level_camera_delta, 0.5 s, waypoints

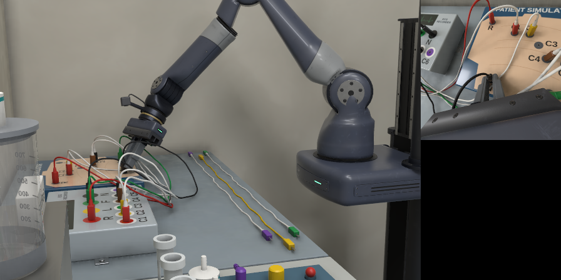R -216 315 1275, -45 79 -42, -69 0 73, 11. Base. Camera 1237, 0 20 98, 100 2 0

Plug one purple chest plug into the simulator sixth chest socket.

R504493503500499500515 B500500500
